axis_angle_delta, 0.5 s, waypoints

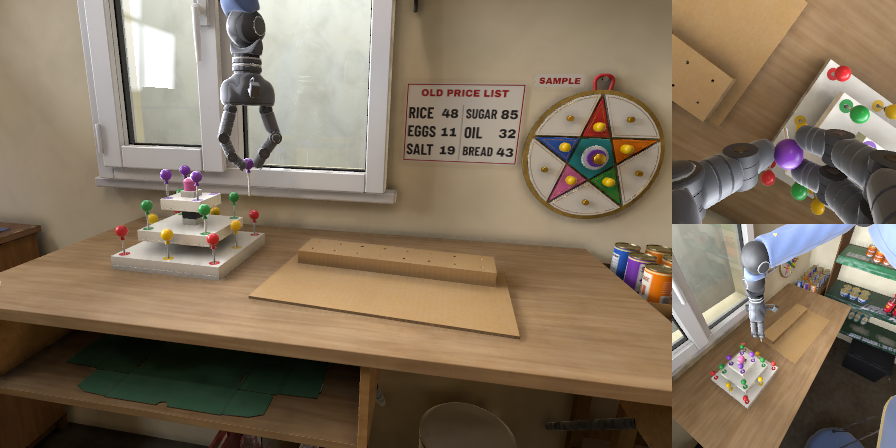R 769 -145 1083, -2 0 -100, -48 88 1, 14, tips 0 -18 176, 15 18 178, -15 17 178. Base. Camera -104 -498 1196, 95 18 -26, 19 -98 2

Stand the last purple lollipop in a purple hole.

position: 4.3 10.0 0.4; rotation: 0.71 -0.68 0.17 0.4; gripper: 0.0; thumb: 0.0 0.8 -0.2; index: 0.0 -0.6 -0.2; middle: 0.0 -0.6 -0.2
base: 0.0 0.0 0.0
